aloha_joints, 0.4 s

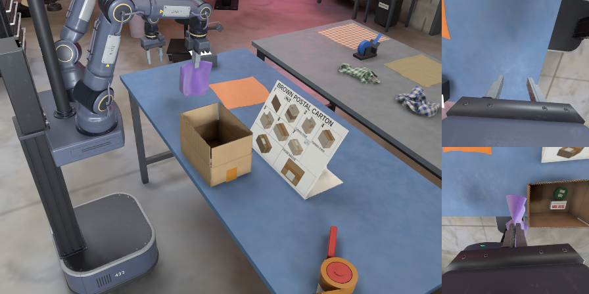R joints -26 22 -25 83 -5 81 2, 466 -211 365, -6 10 -99, 2 -99 -10, 3. L joints -19 35 -33 100 -2 46 -96, 474 263 183, 0 0 -100, -100 -1 0, 51. Torso joints 589. Base. Camera -181 -1525 1083, 40 68 -61, 87 -50 1
[-0.333, 0.617, -0.572, 1.737, -0.040, 0.811, -1.671, 0.46, -0.445, 0.379, -0.433, 1.456, -0.093, 1.409, 0.041, 0.03, 0.589, 0.000, 0.000, 0.000]

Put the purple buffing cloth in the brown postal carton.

[-0.333, 0.617, -0.572, 1.737, -0.040, 0.811, -1.671, 0.46, -0.308, 0.371, -0.460, 1.408, -0.075, 1.449, -0.122, 0.04, 0.589, 0.000, 0.000, 0.000]
